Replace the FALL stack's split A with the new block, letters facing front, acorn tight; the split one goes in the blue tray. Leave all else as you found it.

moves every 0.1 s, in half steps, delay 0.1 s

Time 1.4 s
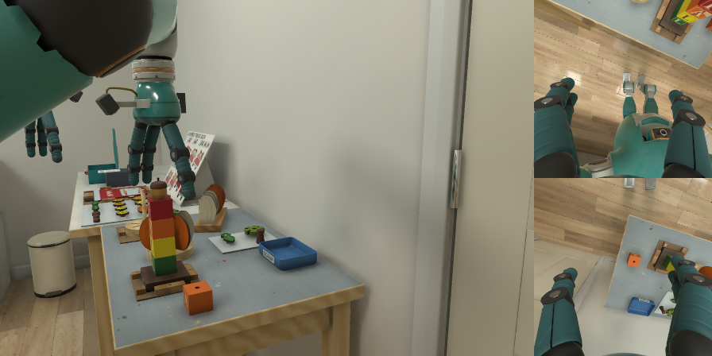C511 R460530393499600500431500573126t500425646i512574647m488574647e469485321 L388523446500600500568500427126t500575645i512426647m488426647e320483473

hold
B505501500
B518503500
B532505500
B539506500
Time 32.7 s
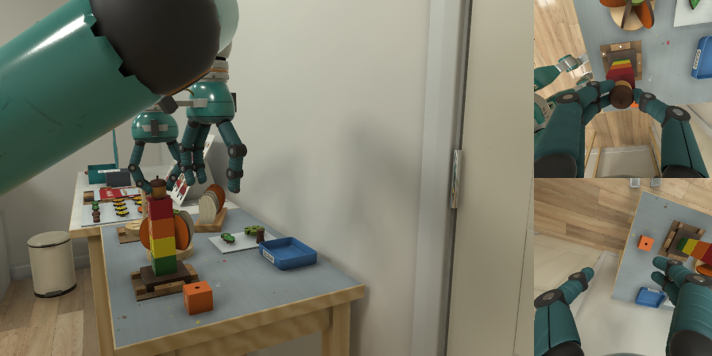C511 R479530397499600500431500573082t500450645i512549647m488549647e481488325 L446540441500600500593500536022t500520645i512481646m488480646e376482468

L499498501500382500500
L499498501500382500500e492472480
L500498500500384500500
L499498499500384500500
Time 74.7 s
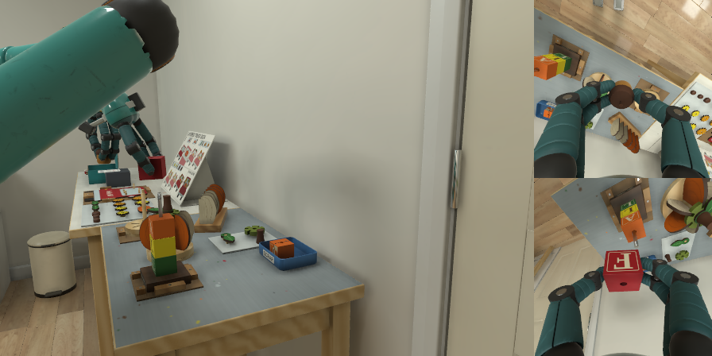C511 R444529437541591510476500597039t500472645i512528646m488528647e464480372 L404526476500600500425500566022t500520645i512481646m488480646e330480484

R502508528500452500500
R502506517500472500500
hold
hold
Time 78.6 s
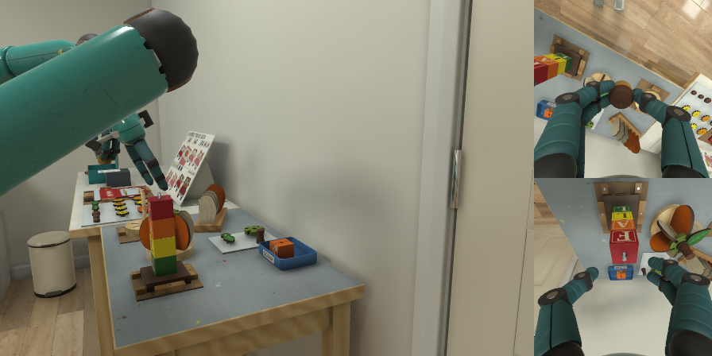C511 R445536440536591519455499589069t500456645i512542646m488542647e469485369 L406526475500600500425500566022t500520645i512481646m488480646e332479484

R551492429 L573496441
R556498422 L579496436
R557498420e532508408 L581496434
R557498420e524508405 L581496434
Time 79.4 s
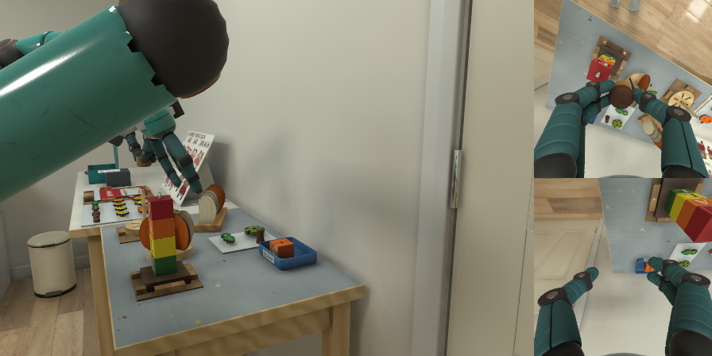C511 R469533406536591519455499589069t500456645i512543646m488543647e482490327 L440525447499600500425499566022t500520645i512481646m488480646e370474466

R526498463 L531508474
R512500484 L513508491
L504502499
R500500500
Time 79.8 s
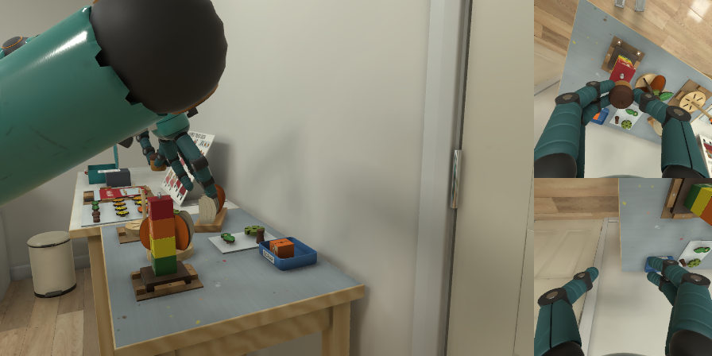C511 R474532399536591519455499589069t500456645i512543646m488543647e482492321 L446526442499600500425499566022t500520645i512481646m488480646e374475463

hold
hold
hold
L499520499
L497542497
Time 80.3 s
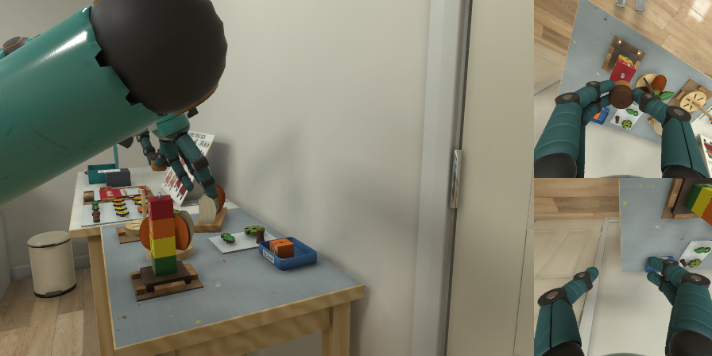C511 R474532399536591519455499589069t500456645i512543646m488543647e482492321 L446527442500600500425500566022t500520645i512481646m488480646e374475463

L496550496
L497546497
L499536499
L499524499
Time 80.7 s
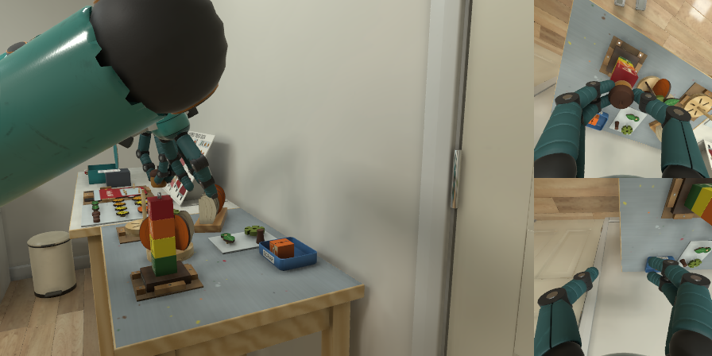C511 R474532399536591519455499589069t500456645i512543646m488543647e482492321 L445537442500600500425499566022t500520645i512481646m488480646e374478466

L500512500
L500504500
hold
hold
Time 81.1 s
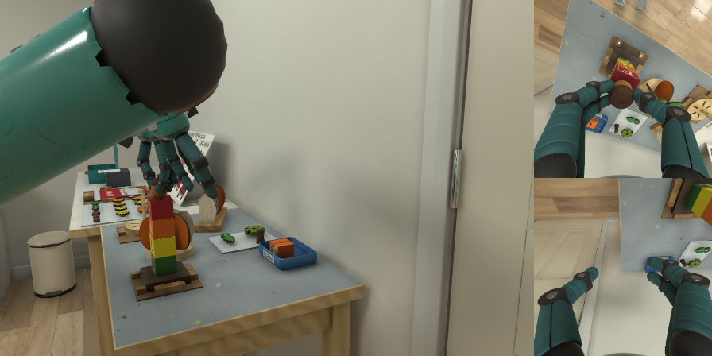C511 R474532399536591519455499589069t500456645i512543646m488543647e482492321 L445539441500600500425500566022t500520645i512481646m488480646e374479466

L500502500
L500504500500508500500
L500504500500550500500
L501502501500594500500
L503502500500614500500
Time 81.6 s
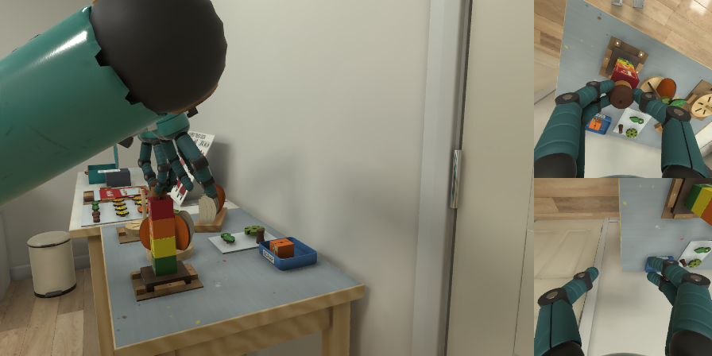C511 R474532399536591519455499589069t500456645i512543646m488543647e482492321 L445540441500600500436500576022t500520645i512481646m488480646e374480467

L503502500500618500500
L503502500501618501500e507522510
L501502501503620500500
L501502499501618499500
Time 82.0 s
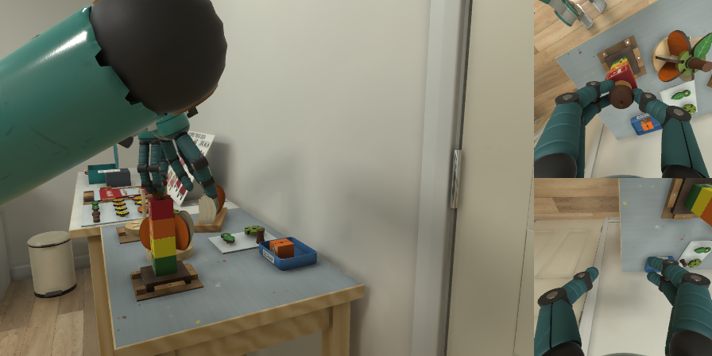C511 R474532400536591519455499589069t500456645i512543646m488543647e482492321 L446540442500600500516500599022t500520645i512481646m488480646e376485470

L501502499500618500500
L500502497501618501500
L500502497501620501500e507516505
L500502497501620499500
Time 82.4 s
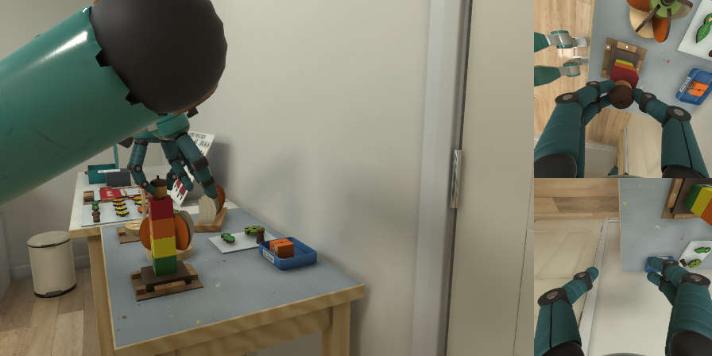C511 R474532400536591519455499589069t500456645i512543646m488543647e482492321 L446540442500600500587500550022t500520645i512481646m488480646e378490473

L500502497501620499500
L500502497500618500500
L500502497500620500500
L499502499500618500500
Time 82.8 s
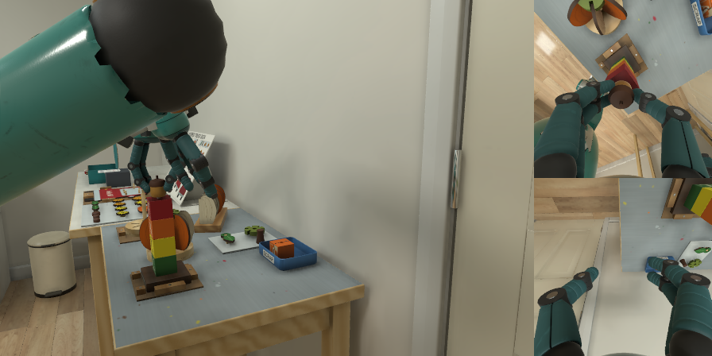C511 R474532399536591519455499589069t500456645i512543646m488543647e482491321 L446540441500600500593500464022t500520645i512481646m488480646e379494474

L499502499501618499500
L499502499501620499500e503512503
L499502501500620500500
L499500501500620500500
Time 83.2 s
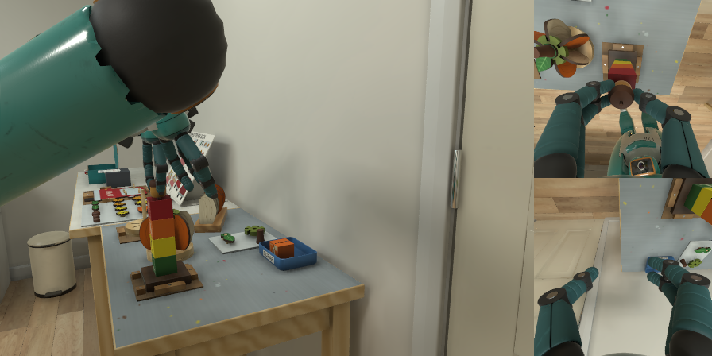C511 R474532399536591519455499589069t500456645i512543646m488543647e482492321 L446540441501600500532500405022t500520645i512481646m488480646e380498475

L497502500500618500500e497500503
L497502500500620500500
L499500501500620500500e499500501
L499500501500618500500e497494500
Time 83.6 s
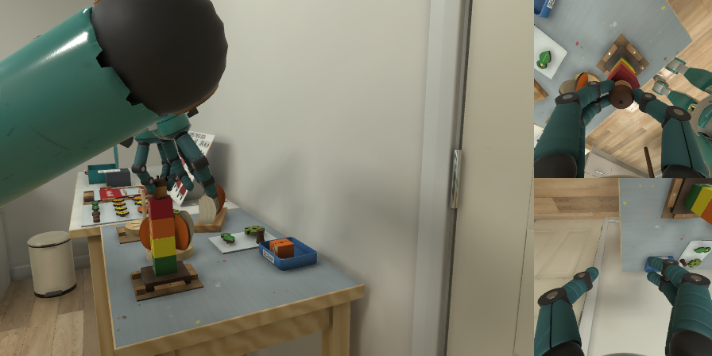C511 R474532399536591519455499589069t500456645i512543646m488543647e482492321 L445540441500600500446500416022t500520645i512481646m488480646e380499475

L499500501500618500500e497494500
L499500501500620500500
L500500503500612500500
L500500503501570501500
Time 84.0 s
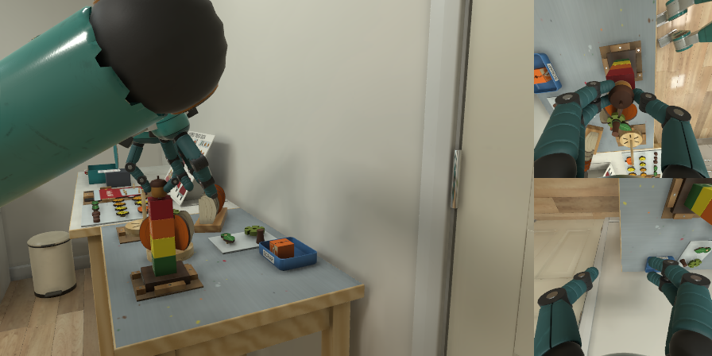C511 R474532399536591519455499589069t500456645i512543646m488543647e482492321 L445540441500600500401500488022t500520645i512481646m488480646e380500475

L500500500500524503500
hold
L500500500500500500500
hold
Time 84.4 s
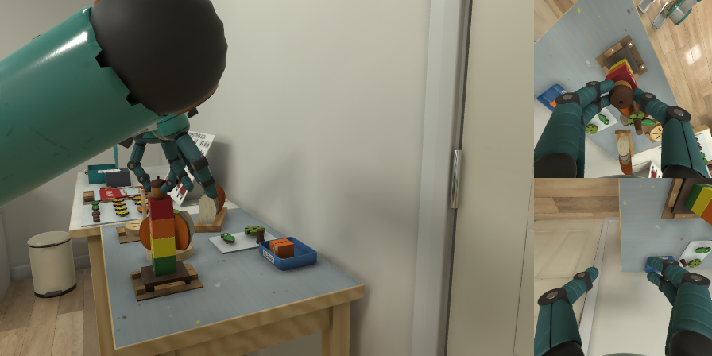C511 R474532399536591519455499589069t500456645i512543646m488543647e482492321 L445540441499600500402499519022t500520645i512481646m488480646e381501475

Lt500489496i500507498m500511496
L501500501500504500500t500496499i500502500m500504499
L501500501500508500500t500501500i500499500m500499500
Lt500502500i500498500m500498500
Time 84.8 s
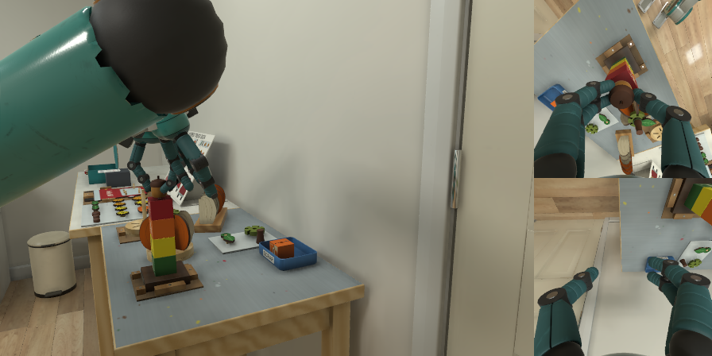C511 R474532399536591519455499589069t500456645i512543646m488543647e482492321 L445540441500600500402500520023t500520645i512481646m488480646e381501475

L500500500500494500500t500503500i500497500m500497500
L501500499500452500500t500504500i500496500m500496500
L501500499500406500500t500506500i500494500m500494500e494484497
L500500497499386501500
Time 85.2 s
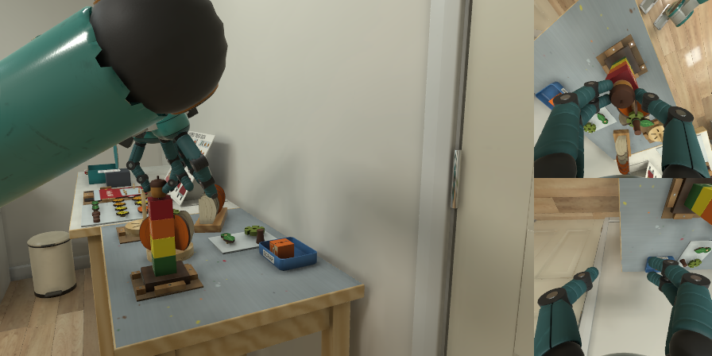C511 R474532400536591519455499589069t500456645i512543646m488543647e482492321 L445540441500600500400500508030t500524645i512478646m488477646e381501475

L499500499499380501500
L501500499500380500500i500498500
L503500500500382500500e489478497
L501500499499380499500
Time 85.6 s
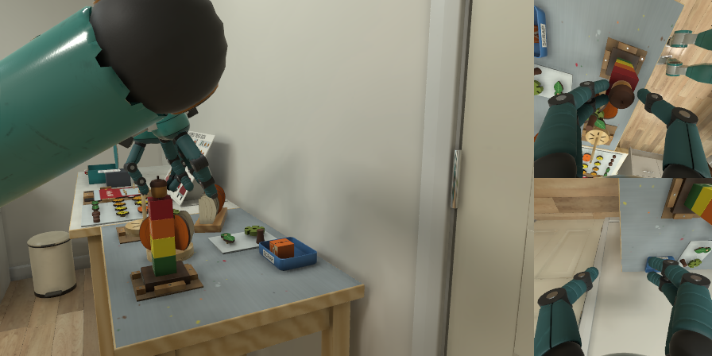C511 R474532400536591519455499589069t500456645i512543646m488543647e482492321 L445540441499600500438499422039t500529645i512473646m488472646e380496474

L500498500500380500500
L500500500500380500500
L503500500500380500500e493478493
L503500500500380500500
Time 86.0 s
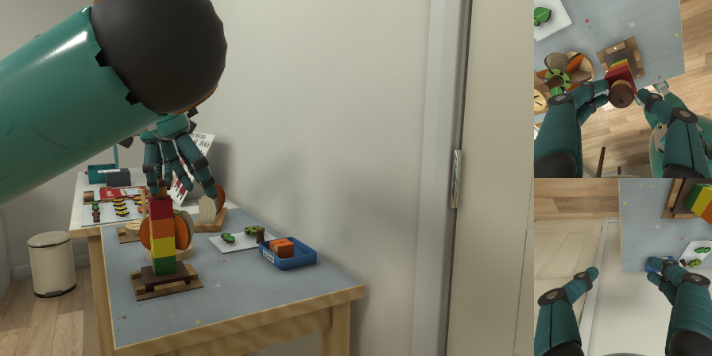C511 R474532399536591519455499589069t500456645i512543646m488543647e482492321 L446540441500600500512500401040t500529645i512472646m488472646e379493473

L501498501500382500500
L501500501500382500500
L501500501500382500500e492474488
L500500500500382500500
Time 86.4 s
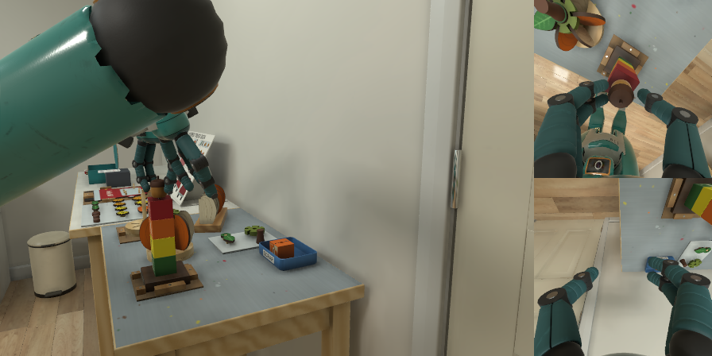C511 R474532399536591519455499589069t500456645i512543646m488543647e482492321 L446540441500600500585500447040t500529645i512472646m488472646e377489472

L499498501500380500500
L499500501500380500500
L499500501500382500500e494474484
L500500500500380500500
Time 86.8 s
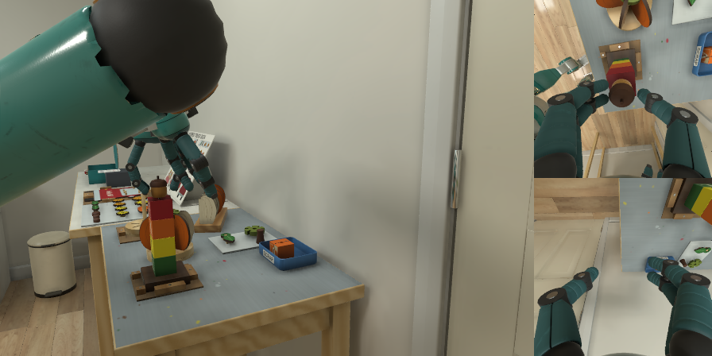C511 R474532399536591519455499589069t500456645i512543646m488543647e482492321 L446540441500600500595500532040t500529645i512472646m488472646e376484469

L500498500500380500500
L499498501500380500500
L499500501500380500500e494472478
L497500500500382500500
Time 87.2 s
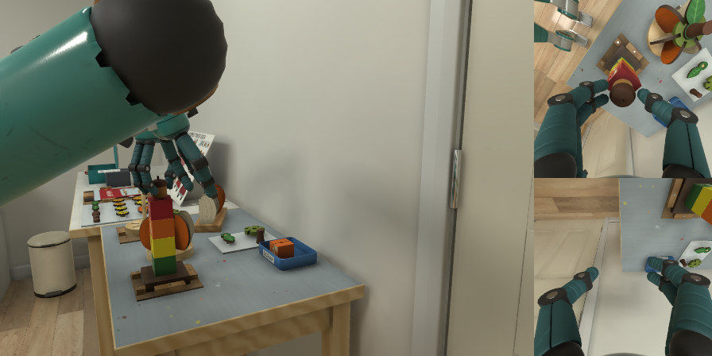C511 R474532399536591519455499589069t500456645i512543646m488543647e482492321 L446540442500600501534499594040t500529645i512472646m488472646e375478465

L499500499500382500500
L499500499500382500500
L500500500500388500500e496474471
L500500500500430500500
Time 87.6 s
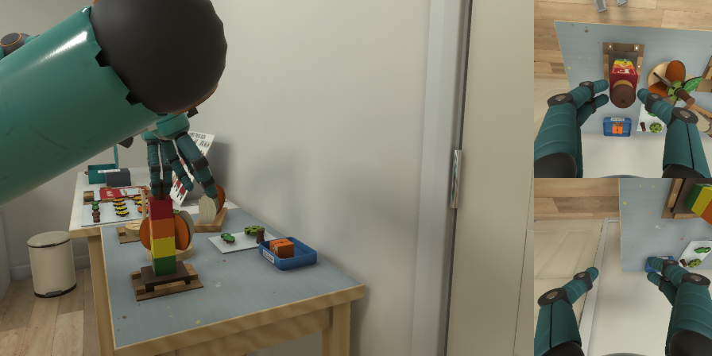C511 R474532399536591519455499589069t500456645i512543646m488543647e482492321 L445540442500600501449499586040t500529645i512472646m488472646e374473460

L500498500499476499500
hold
L499500501500500500500
hold
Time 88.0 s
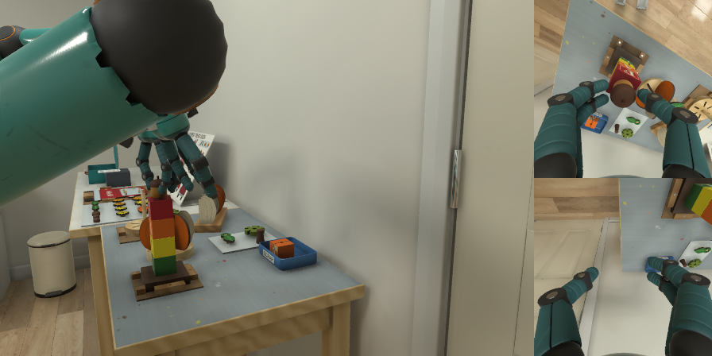C511 R474532400536591519455499589069t500456645i512543646m488543647e482492321 L445540442500600500424500566040t500529645i512472646m488472646e373470458

Lt500496500i500503500m500504500
L500500500500504500500t500489500i500511500m500512500
L500500500500508500500t500489500
L500502500500510500500t500493500i500507500m500507500
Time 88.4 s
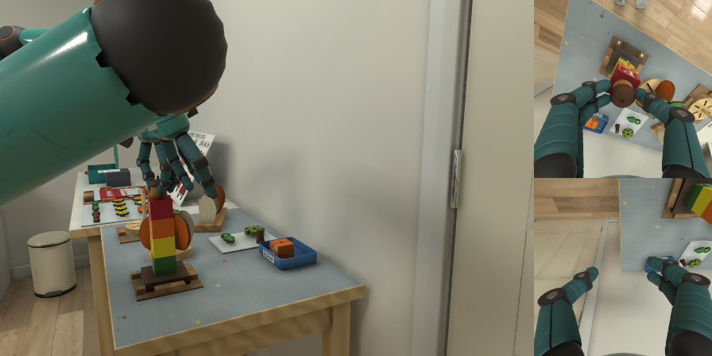C511 R474532399536591519455499589069t500456645i512543646m488543647e482492321 L445540442500600500426500567028t500523645i512478646m488478647e373470458

L501500499500510500500t500498499i500499500m500500499
L501500499500510500500t500491496i500503498m500504497
L500500500500516500500t500485493i500508496m500509496
L500500500500554500500i500509496m500510496e505522523
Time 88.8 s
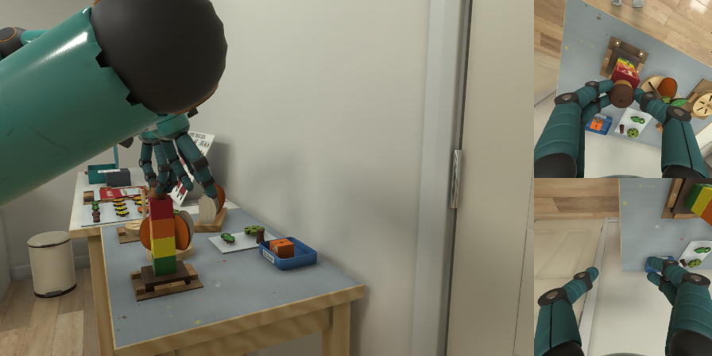C511 R474532399536591519455499589069t500456645i512543646m488543647e482492321 L445540442500600500431500573024t500521645i512480646m488480646e373471459

L501498501500594500500t500485494i500512496m500513496
L501498501500612500500
L501498501500614500500
L501498499500616500500
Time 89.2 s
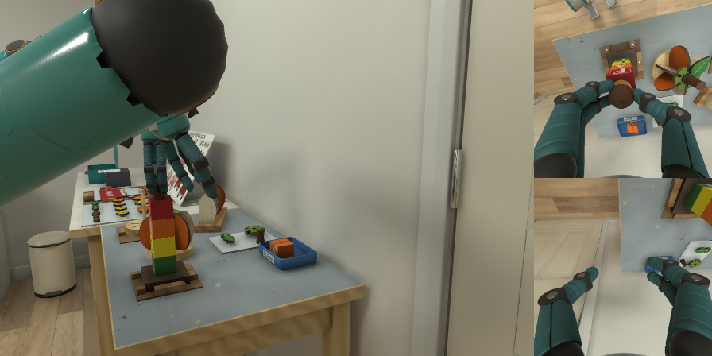C511 R474532400536591519455499589069t500456645i512543646m488543647e482492321 L446540442500600500504500600022t500520644i512480645m488480646e374478465

L501498499501616499500
L501498499501618499500
L500498500501616499500
L501498499501616501500
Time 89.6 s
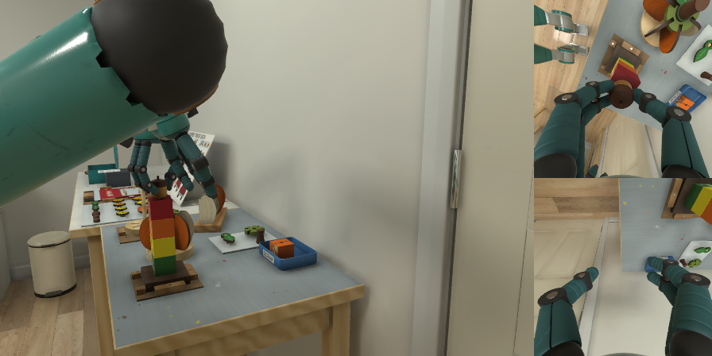C511 R474532400536591519455499589069t500456645i512543646m488543647e482492321 L446540441500600500571500570022t500520644i512481645m488480646e375482468

L501498499501616501500e507518507
L501498499501616499500
L499498499500616497500
L499498499500616500500e503512506
